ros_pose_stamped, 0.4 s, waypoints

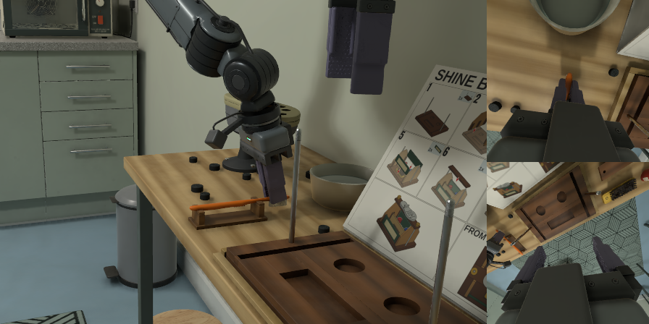R 299 -179 291, 0 0 -100, 0 -100 0, 94. L 281 168 40, 24 8 -97, 32 -95 0, 12. Base. Camera 137 -757 367, 9 96 -28, 100 -8 4
right_pose: {position: {x: 0.2990, y: -0.1792, z: 0.2915}, orientation: {x: -1.000, y: 0.000, z: 0.000, w: 0.000}}
right_gripper: {position: 0.0940}
left_pose: {position: {x: 0.2812, y: 0.1683, z: 0.0401}, orientation: {x: -0.978, y: -0.162, z: -0.126, w: 0.020}}
left_gripper: {position: 0.0117}
base: {forward: 0.0000, left: 0.0000, turn_left: 0.000}

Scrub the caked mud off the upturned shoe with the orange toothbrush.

right_pose: {position: {x: 0.2988, y: -0.1790, z: 0.2912}, orientation: {x: -1.000, y: 0.000, z: 0.000, w: 0.000}}
left_pose: {position: {x: 0.2938, y: 0.1737, z: 0.0761}, orientation: {x: -0.977, y: -0.184, z: -0.112, w: 0.004}}
left_gripper: {position: 0.0005}
base: {forward: -0.0002, left: 0.0000, turn_left: 0.000}
